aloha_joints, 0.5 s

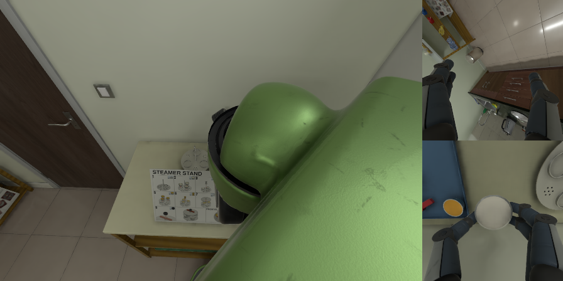R joints 58 31 55 -40 -87 -88, 317 -738 127, 0 0 -100, 85 53 0, 43, tips 0 -29 145, 12 33 147, -12 28 146. L joints 35 20 96 -25 -110 -44, 530 581 273, 49 31 -81, -87 19 -46, 126, tips 0 75 145, 12 -74 147, -12 -74 147. Torso joints 813. Base. Head -60 49. Camera 73 -69 976, 33 -57 -76, -87 -50 0
[0.612, 0.343, 1.673, -0.432, -1.919, -0.762, 1.00, 0.000, 0.075, 0.145, 0.012, -0.074, 0.147, -0.012, -0.074, 0.147, 1.020, 0.536, 0.967, -0.697, -1.514, -1.533, 0.34, 0.000, -0.029, 0.145, 0.012, 0.033, 0.147, -0.012, 0.028, 0.146, 0.813, 0.000, 0.000, 0.000, -1.047, 0.854]

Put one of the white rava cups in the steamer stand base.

[0.613, 0.343, 1.673, -0.431, -1.919, -0.762, 1.00, 0.000, 0.075, 0.145, 0.012, -0.074, 0.147, -0.012, -0.074, 0.147, 0.860, 0.517, 1.099, -0.667, -1.427, -1.824, 0.23, 0.000, -0.019, 0.142, 0.012, 0.021, 0.145, -0.012, 0.023, 0.145, 0.813, 0.000, 0.000, 0.000, -1.046, 0.854]
